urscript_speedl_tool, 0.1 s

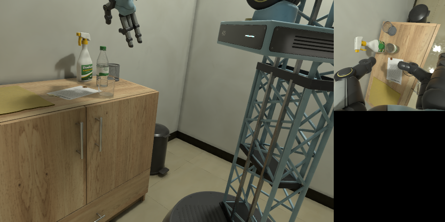R -236 29 1139, -29 79 54, 78 52 -34, 56, tips 0 -48 174, 30 125 157, 0 31 160, -30 125 157. Camera 1150, 4 34 94, 99 -12 0

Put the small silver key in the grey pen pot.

speedl(in_tool([-0.099, -0.009, 0.063, -0.23, -0.31, 0.57]), a=5)
rq_move(187)
set_thumb([0.000, 0.035, -0.054])
set_index([0.000, 0.000, 0.000])
set_middle([0.000, 0.021, 0.001])
set_ring([0.000, 0.000, 0.000])
